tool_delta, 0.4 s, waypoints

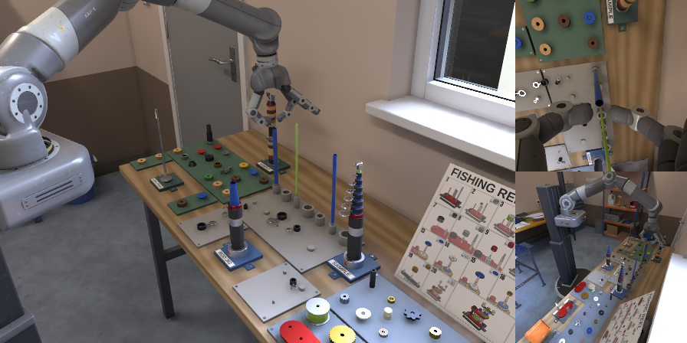R 27 520 1314, 8 100 3, 92 -8 37, 18, tips 0 -22 157, 30 122 159, 0 19 160, -30 125 157. Base. Camera 763, -2 46 89, 100 4 0

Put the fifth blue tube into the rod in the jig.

R498499517500500500492t500504500i500502498m500495500r500500500 B500500500
